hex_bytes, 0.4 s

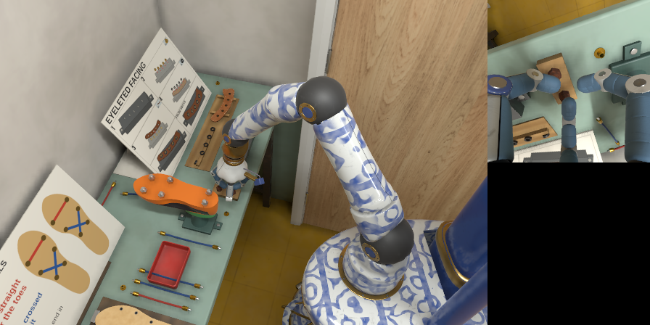R -76 1131 710, -13 99 -7, -88 -14 -44, 22, tips 0 -19 132, 17 9 132, -17 10 132. Base. Camera 1178, -2 81 58, 100 3 0

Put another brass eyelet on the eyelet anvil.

9B990A84875A80B804D80800800800800800800800800800800800800
